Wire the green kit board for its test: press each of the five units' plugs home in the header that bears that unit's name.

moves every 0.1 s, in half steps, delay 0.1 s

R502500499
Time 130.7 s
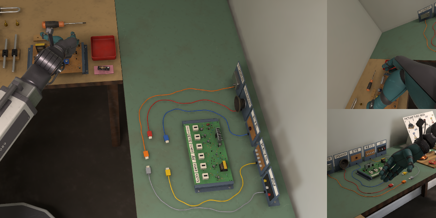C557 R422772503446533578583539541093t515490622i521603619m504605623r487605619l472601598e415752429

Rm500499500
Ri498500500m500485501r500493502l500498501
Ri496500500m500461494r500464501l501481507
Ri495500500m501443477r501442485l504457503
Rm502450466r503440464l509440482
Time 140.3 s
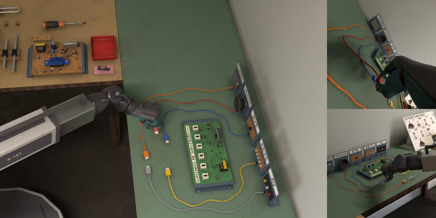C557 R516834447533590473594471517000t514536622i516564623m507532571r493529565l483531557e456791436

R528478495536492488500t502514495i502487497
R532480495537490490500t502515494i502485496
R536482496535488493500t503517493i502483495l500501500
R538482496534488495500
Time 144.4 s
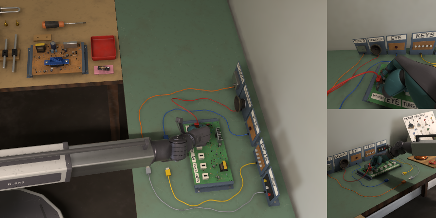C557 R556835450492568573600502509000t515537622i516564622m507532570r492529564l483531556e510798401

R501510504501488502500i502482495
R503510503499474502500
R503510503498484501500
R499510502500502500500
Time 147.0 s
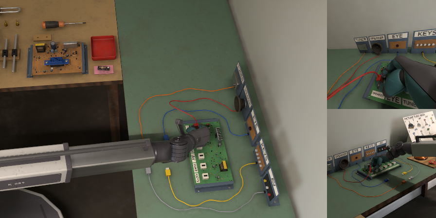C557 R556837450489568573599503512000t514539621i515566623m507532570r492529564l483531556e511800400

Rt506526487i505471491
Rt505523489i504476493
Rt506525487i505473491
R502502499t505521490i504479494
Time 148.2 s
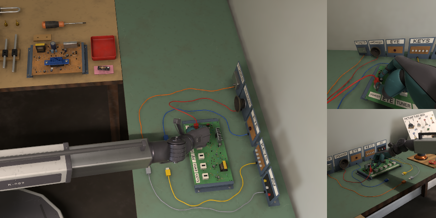C557 R554830445496573568599494512002t514534621i515569623m507532570r492529564l483531556e506794398

R482484495481502470500i500504500m499502508r499501509l500500507
R478486496480504470500t501494501i500501500m499501509l500501510
R474488497478506471500m499503509
R472492497478506473500i500498500r500501503l500501505
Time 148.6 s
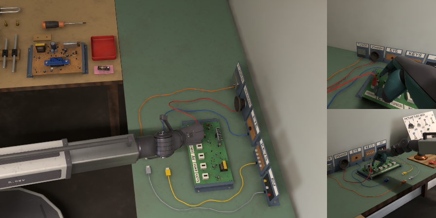C557 R551827444513581558596476512012t515525622i515572623m507533579r492529573l483531565e498792400

R470494498476508473500m500503505r500501503l500502505
R470496498473510476500m500501503r500501503l500501502
R469498500472510481500m500501503l500501502
R469502502469512486500l500500502
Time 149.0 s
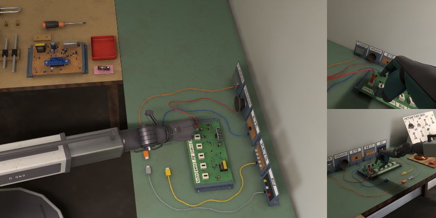C557 R545826443532586541591460513014t515525622i515571623m506536586r492531577l482532569e484791405

R468502505468512488500
R470504504466514490500
R472506503465514493500
R474508505464512497500
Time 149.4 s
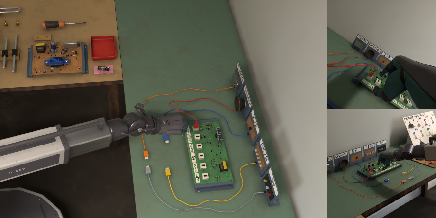C557 R538827443542589517588456515014t515525622i515571623m506536587r491531578l482532570e474790414

R476510504463512502500
R479512506464510506500
R479512506465508507500
R481512505465508509500
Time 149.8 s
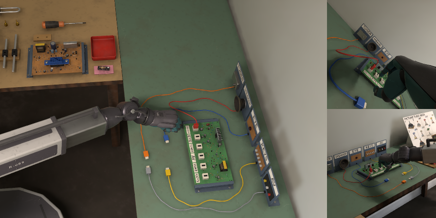C557 R532829443540591487591462520014t515525622i515571623m506536587r492531578l482532570e468789427

R485514506463506510500
R488516508464506512500
R489516507464504514500
R489516507466502513500
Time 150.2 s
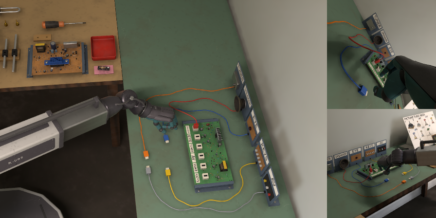C557 R529832444534587465594473523014t515525622i515571623m506536587r492531578l482532570e468790435

R493518504466502513500
R495520505464502514500
R495520505467502515500
R497516503473500514500
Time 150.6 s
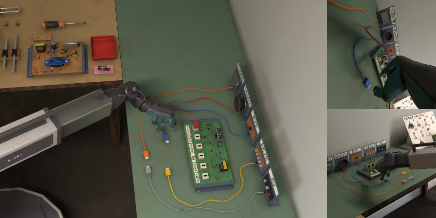C557 R527835444525578443596489527014t515525622i515571623m506536587r492531578l482532570e470792445

R499514502480500510500
R501514502489500505500
R500512500495500504500
hold
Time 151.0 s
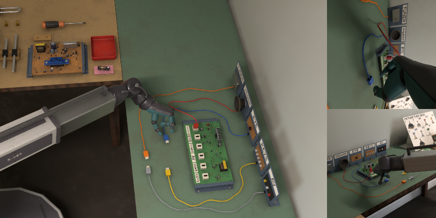C557 R526838444521572433596498528014t515525622i515571623m506536587r492531578l482532570e472796451

R502502499
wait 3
R503508495
R506518490
R506526490500498500500
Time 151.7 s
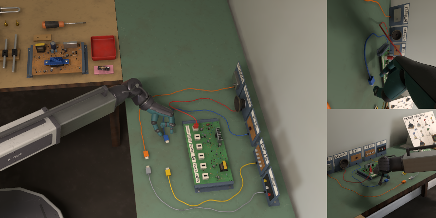C557 R527840444520571433596499528014t515525622i515571623m506536587r492531578l482532570e473797451

R503530495t500502500i500501500
R502524499t500503500i500497500
R500514500502500499500i500497500
R500506500
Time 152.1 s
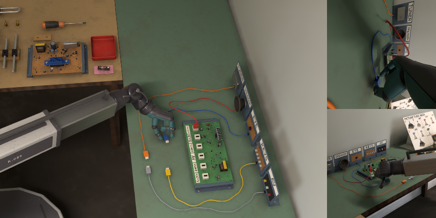C557 R527845443521571433596499528012t515526622i515571623m506536587r492531578l482532570e473802450

Rt501503499
Rt502508498i501494499m500499497r500500497l501500498
Rt502514496i501489498m500498496r500499496l501499496
Rt503517494i502485496m500498496r500499496l502499496
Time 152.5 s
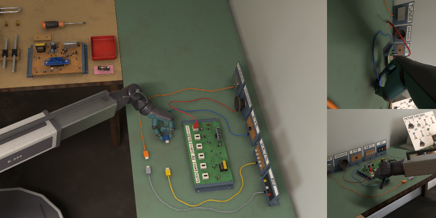C557 R527846443521572433596498528001t514534620i516564622m506535585r492531576l482531568e473802450

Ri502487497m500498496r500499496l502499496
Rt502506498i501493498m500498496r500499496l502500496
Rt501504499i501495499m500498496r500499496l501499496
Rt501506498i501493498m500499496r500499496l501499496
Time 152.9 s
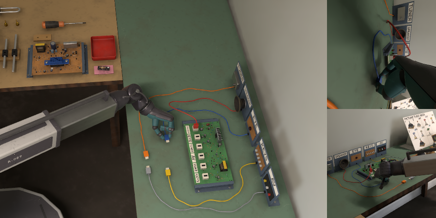C557 R527846443521572433596498528000t515535620i516563622m506533581r492530573l484531563e473802450

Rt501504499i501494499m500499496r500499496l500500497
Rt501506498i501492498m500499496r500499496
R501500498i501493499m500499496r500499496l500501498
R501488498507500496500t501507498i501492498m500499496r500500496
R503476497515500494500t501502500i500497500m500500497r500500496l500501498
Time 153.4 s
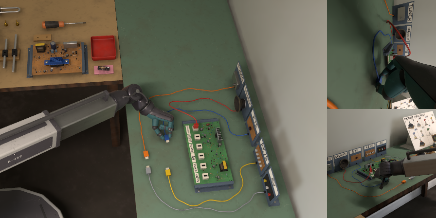C557 R527846443521572434596498528000t515535620i516564622m507531575r492528567l483530558e473802450

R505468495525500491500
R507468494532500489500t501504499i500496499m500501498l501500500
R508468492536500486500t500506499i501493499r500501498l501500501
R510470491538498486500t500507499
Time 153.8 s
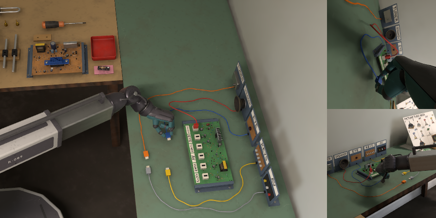C557 R528839443527582449595486527000t515534621i516563622m507532572r492528565l483531557e471796444

R512472492538496488500
R514474490537496490500t501508498i501492498
R516476489537494490500t501509497
R520476488537492492500t501511497i501491498
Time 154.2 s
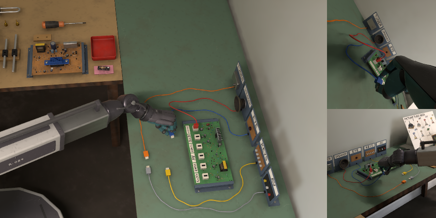C557 R531833442535590474593471523000t515534622i516563622m507532571r492529565l483531557e469791432

R522478490538492494500t501513496i501489498
R526480489538490496500t502514495i502487497m500500499
R528482490539490498500t502514495i503484496
R530484490538490502500t502516493i503482495
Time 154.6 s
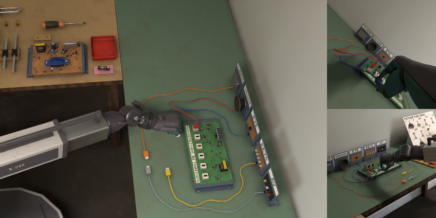C557 R536829441539592502590461519000t514535622i516563622m507532571r492529565l483531557e471789420

R533488491537488507500t502517493
R535490491536488509500i502482495
R537492490535488513500t503517493
R539496491534488518500
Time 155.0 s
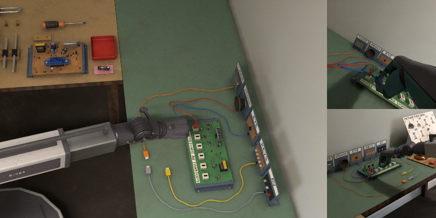C557 R543826440533590529591461516000t514536621i516563622m507532570r492529565l483531557e478789409

R538500494533490522500
R536502494530490525500
R534506495528492526500t502515494i502485496
R534510495526494528500t503517493i503483495
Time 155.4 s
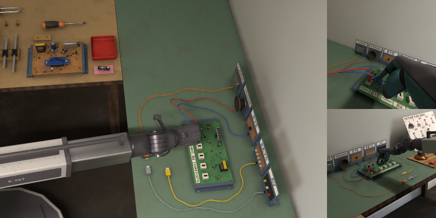C557 R550826439515585551595474515000t514535622i516563622m507532570r492529565l483531557e492789399

R532514495525496531500t503515494i503485496
R528516497525498531500t502509497i501491498m500500499r499500498l501500500
R522516498519500526500t502507497i500493498
R518514499513500519500m501500500l500500501
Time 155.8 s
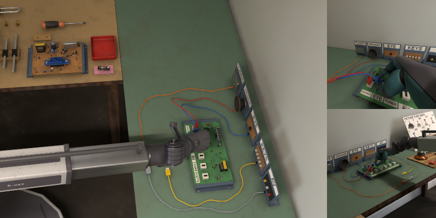C557 R556829439496575566599492514000t514535622i516563622m507532570r492529565l484531557e506792393

R514514498507500511500m500500501
R510512499504500505500
hold
hold
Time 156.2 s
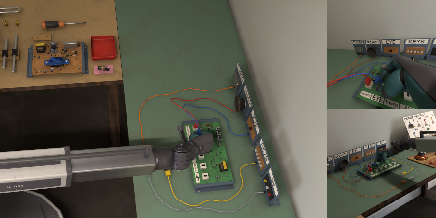C557 R558831439491571570599499514000t515535621i516564622m507532571r492529564l483531557e512794391

hold
hold
hold
R502504506503506503500
R501508510504512507500
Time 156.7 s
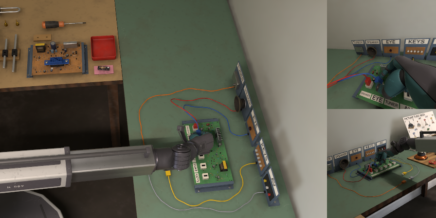C557 R558832440491571570599500512000t515535621i516564622m507532571r492529564l483531557e512795392

R499510511
R499508511501504502500
R500508506
R501508502
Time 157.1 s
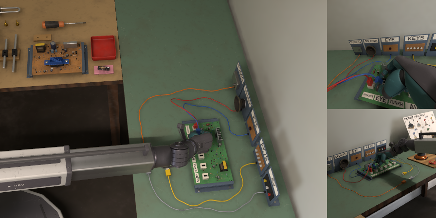C557 R558833442493570571600502508000t515535621i516564622m507532571r492529564l483531557e511796394

R501506498
R501506498
R501504498
R501504498
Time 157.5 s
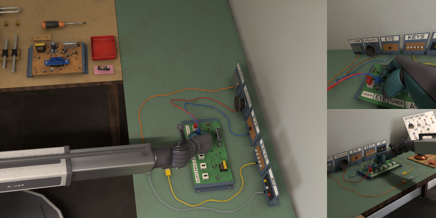C557 R558835441493570571600502508000t515535621i516563622m507532571r492529564l483531557e511797394

Rt500510497i501490498
Rt500512496i502488498
Rt500514495i502486497
Rt500515494i502484496
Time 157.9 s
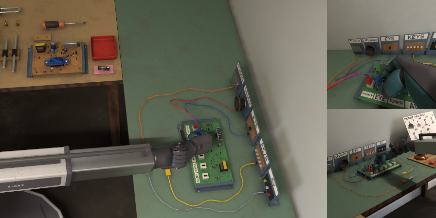C557 R558835441493570571600502508000t516535621i516563622m507532571r492529564l483531557e511798394

Rt500517493i502483495m500500499
Rt500518493l501500500
Rt501518493
hold
hold
